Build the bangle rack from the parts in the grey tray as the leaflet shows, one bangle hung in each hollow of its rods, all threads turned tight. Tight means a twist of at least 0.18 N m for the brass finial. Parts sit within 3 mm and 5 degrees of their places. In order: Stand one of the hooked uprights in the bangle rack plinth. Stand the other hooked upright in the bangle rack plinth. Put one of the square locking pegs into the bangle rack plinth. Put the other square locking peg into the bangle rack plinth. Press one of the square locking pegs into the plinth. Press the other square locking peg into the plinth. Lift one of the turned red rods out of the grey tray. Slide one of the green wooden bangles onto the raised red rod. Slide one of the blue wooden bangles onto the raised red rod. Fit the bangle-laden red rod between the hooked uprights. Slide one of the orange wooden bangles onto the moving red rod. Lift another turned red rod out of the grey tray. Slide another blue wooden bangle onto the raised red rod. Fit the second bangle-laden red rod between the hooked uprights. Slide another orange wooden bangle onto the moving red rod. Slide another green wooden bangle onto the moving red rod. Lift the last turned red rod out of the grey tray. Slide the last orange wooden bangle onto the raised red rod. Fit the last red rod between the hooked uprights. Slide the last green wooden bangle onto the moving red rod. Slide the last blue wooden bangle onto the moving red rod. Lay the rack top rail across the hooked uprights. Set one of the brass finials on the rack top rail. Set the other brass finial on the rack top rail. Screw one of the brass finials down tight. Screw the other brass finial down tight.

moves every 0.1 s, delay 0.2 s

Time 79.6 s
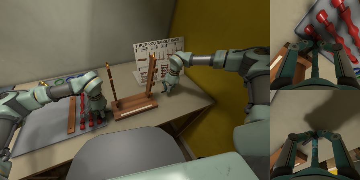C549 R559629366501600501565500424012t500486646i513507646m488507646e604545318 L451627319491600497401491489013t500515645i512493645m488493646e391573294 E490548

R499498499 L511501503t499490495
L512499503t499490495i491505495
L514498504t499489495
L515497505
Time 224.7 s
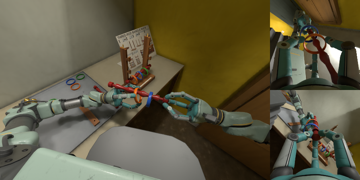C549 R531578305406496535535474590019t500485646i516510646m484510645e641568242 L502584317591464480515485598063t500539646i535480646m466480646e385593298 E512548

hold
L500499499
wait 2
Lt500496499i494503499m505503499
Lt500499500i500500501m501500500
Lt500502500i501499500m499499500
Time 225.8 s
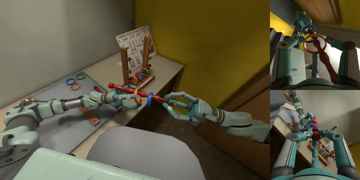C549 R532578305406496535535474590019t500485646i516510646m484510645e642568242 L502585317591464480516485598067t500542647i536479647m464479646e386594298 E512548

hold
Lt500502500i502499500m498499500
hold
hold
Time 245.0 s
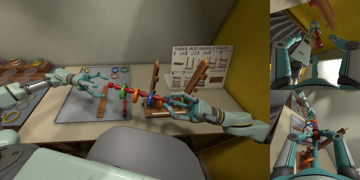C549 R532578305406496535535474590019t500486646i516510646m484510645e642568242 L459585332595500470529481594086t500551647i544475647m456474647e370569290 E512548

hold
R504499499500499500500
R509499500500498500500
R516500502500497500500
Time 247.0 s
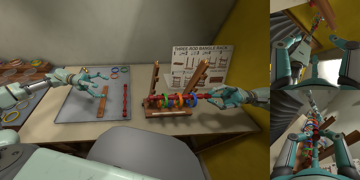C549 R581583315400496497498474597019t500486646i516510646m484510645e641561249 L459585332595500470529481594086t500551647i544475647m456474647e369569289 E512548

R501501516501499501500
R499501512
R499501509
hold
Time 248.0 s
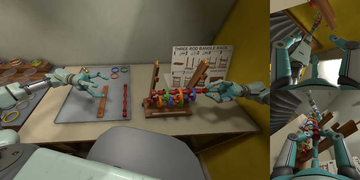C549 R583584323400495495496473596019t500486646i516510646m484510645e637563260 L459585332595500470529481594086t500551647i544475647m456474647e369569289 E512548

R498498504500501500500
R497498509
R498498513
R498498515500500500500
R498499515t499518490
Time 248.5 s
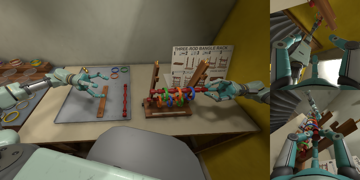C549 R583584326400496495497474596019t500486646i516510646m484510645e636563261 L459585332595500470529481594086t500551647i544475647m456474647e369569289 E512548

R498500514
R499501512
R500504508
R499506503500501500500
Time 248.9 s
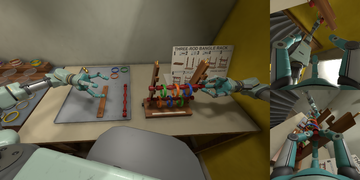C549 R582585331400496495497474596019t500486646i516510646m484510645e633564267 L459585332595500470529481594086t500551647i544475647m456474647e369569289 E512548

R499507500
R500506499
R500506499e496501506
R500506499500500500500
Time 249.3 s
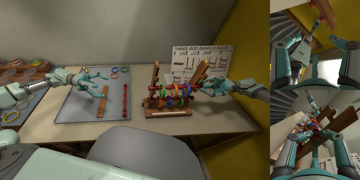C549 R582587333400496496497474596019t500486646i516510646m484510645e631566269 L459585332595500470529481594086t500551647i544475647m456474647e369569289 E512548

R500504499
hold
hold
R500499498
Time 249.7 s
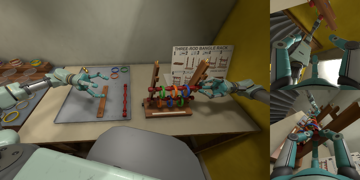C549 R582589333400496496497474596019t500486646i516510646m484510645e631566270 L459585332595500470529481594086t500551647i544475647m456474647e369569289 E512548

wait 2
Rt500510496i481492490m517493492 Lt500492500i493504500m507504500
Rt500499500i499500500m501500500 Lt500488500i490506500m510506500
Rt500498500i501501500m499501500 Lt500488500i490506500m510506500
Rt500497500i502501500m498501500 Lt500488500i489506500m510506500
Rt500497499i502501499m498501499 Lt500495500i496502500m504502500
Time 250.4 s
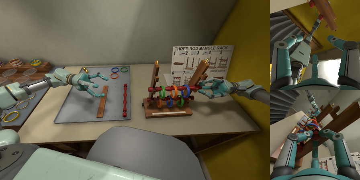C549 R583589333400496496497474596021t500485646i517510646m483511646e631566270 L459585332595500470529481594074t500544647i539478647m461477647e369569289 E512548

Rt500490500i506504500m493504500 Lt500495499i494503498m506503499
Rt500490500i507504500m492504500 Lt500496500i496502500m503502500
R501499499i505502501m495502501 L499499499500500501500t500496500i496502500m504503500
R505499499t500497500 L492500503502499505500t500499500i499501500m502501500
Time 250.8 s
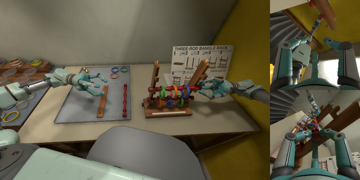C549 R583590333400496496497474596030t500479646i520512646m480513646e631566270 L459585332595500470529481594054t500534647i530483647m469482647e369569289 E512548

R511499499 L481501507505498510500t500495499i493504498m507504498
R521499497501499498500 L465503515509496519500t500498500i498501500m502501500
R529500492502498495500 L451505521512495528500t500495499i494503499m505503499
R534500478505496488500 L440506527514494534500t500502501i502499501m498499501
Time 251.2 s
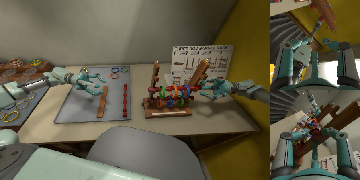C549 R584590333400496496497474596042t500472646i525514647m474515647e630566270 L456585333596505471529481594044t500530646i526485646m474485646e369567289 E512548

R534502463508493480500 L435507529515494537500
R533503446512489470500 L434507529516493539500i503498501
R531504435515486464500 L434508529517493539500t500501500
R531505429517485461500 L434508529517493539500
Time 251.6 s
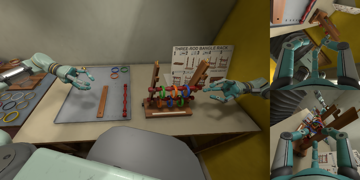C549 R595591327401509492490470595042t500472646i525514647m474515647e633563268 L437589342588544481531477592041t500529647i524486646m475486646e366559285 E512548

R530506427517485460500 L434509530517493539500
R529506427516485459500 L435510530516493540500
R528506428516485459500 L435511530516493540500
R528507428516485459500 L436512530516494540500
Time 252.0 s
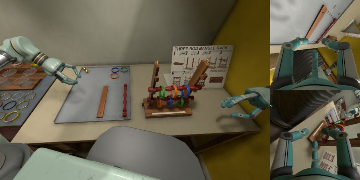C549 R607594303418554483459464584042t500472646i525514647m474515647e643550245 L412594354558581501535474590044t500530647i526485647m474485646e365555284 E512548

R527507428516485460500 L436512530517494540500
R526507429516485461500 L439512529516494538500
R525507434515486463500 L443511527515495536500
R520506447512489470500 L455509522512496529500
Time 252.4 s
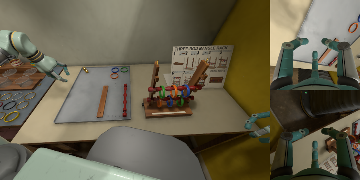C549 R618598278458590486430477567042t500472646i525514647m474515647e645550215 L387599366513597522539475588044t500530647i526485647m474485646e365553285 E512548

R514504462508493479500 L469507516509498521500
R507501479503496488500 L484504509505499511500
R503500491 L494502504502500505500
R501499497
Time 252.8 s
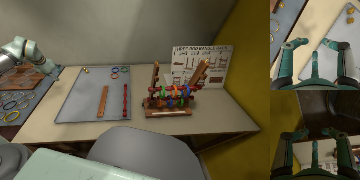C548 R627601259496600499416497554042t500472646i525514647m474515647e640557192 L369602375476590536543476587044t500530647i526485647m474485646e365554286 E512548

R500500498500500500500e500504500
R500499498 Le499496501
hold
hold
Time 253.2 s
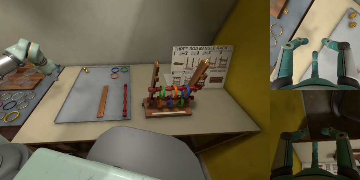C549 R628601256501600499415501553042t500472646i525514647m474515647e639558189 L367602376472588538544477587044t500530647i526485647m474485646e365555286 E512548

hold
hold
hold
hold
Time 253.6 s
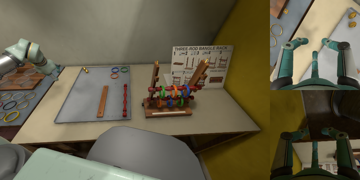C549 R628601256501600500415501553042t500472646i525514647m474515647e639559189 L367602376472588538544476587044t500530647i526485647m474485646e365554286 E512548

B499500495
B496500481
B492500463
L501498498 B489500450
B489500449
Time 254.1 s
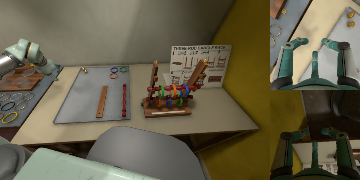C549 R628601256501600499415501553042t500472646i525514647m474515647e639559189 L367603376473588538544477587044t500530647i526485647m474485646e365554285 E512548

B491500458
R500499501 B494500476
B498500486
B500501479
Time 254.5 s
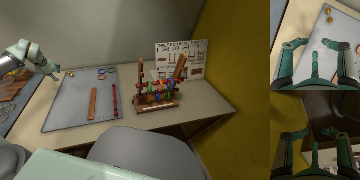C548 R628601256501600500415501553042t500472646i525514647m474515647e638559190 L367602376472588538544476587044t500530647i526485647m474485646e365554286 E512548

B499502462
B498503450
B498503449
B498502459
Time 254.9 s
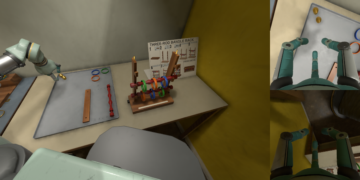C549 R628601257501600499415501553042t500472646i525514647m474515647e639558189 L367603376473588538544477587044t500530647i526485647m474485646e366554285 E512548

B499501478
B500501487
B501503478
B502505460
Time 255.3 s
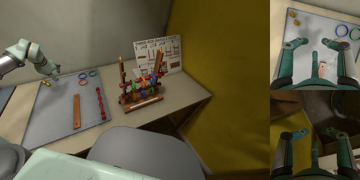C548 R628601257501600500415501553042t500472646i525514647m474515647e639559189 L367602376472588538544477587044t500530647i526485647m474485646e365554286 E512548

B502506448
B502506448
B502504459
B501502478
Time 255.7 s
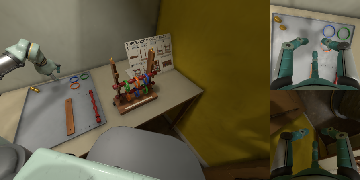C549 R628601257501600499415501553042t500472646i525514647m474515647e639559189 L367602376473588538544476587044t500530647i526485647m474485646e366554286 E512548

hold
hold
hold
hold
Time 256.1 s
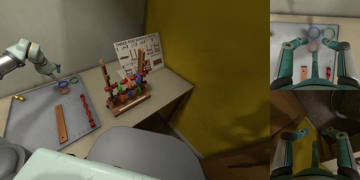C549 R628601256501600500415501553042t500472646i525514647m474515647e639559189 L367603376472588538544477587044t500530647i526485647m474485646e365554285 E512548

hold
L494506506
L486514513
L475526525
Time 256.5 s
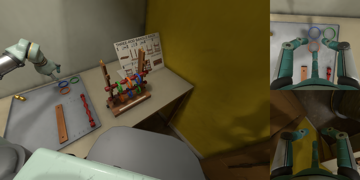C549 R628601257501600500415501553042t500472646i525514647m474515647e639559189 L367602376472588538544476587044t500530647i526485647m474485646e365554286 E512548

L467534532
L469533531
L475525524
L486513513
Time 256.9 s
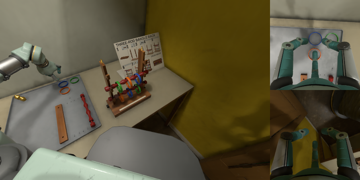C549 R628601257501600500415501553042t500472646i525514647m474515647e639559189 L360611384473589538544477587044t500530647i526485647m474485646e369557292 E512548

hold
hold
L500498499501499500500
hold
